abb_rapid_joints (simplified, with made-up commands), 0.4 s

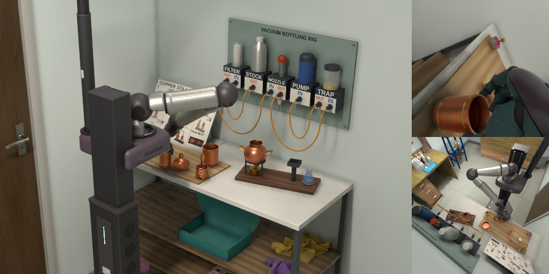R joints 45 82 52 127 -143 16 8, 382 161 90, 38 6 -92, -15 99 0, 37, tips 15 10 125, 15 81 126, 7 44 74, -10 40 66, -21 39 60. Torso joints 845. Base. Camera -1631 -1690 1354, 72 57 -40, 63 -78 1
MoveAbsJ [45.5,82.4,51.8,126.6,-142.5,16.0,7.7], v10, fine, tool0;
g_MoveTo 37.4;
Set_thumb [15.3,9.7,124.6];
Set_index [15.0,80.6,125.5];
Set_middle [6.6,43.6,74.2];
Set_ring [-10.1,40.0,65.9];
Set_little [-21.5,38.7,59.7];
Set_torso [845.5];
Set_base [0.0,0.0,0.0];

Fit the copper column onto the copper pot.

g_MoveTo 19.4;
Set_thumb [16.1,26.9,122.6];
Set_index [16.9,62.2,122.5];
Set_middle [6.6,43.6,71.2];
Set_ring [-10.1,41.0,63.9];
Set_little [-20.5,39.7,57.8];
Set_base [-0.1,0.1,0.0];
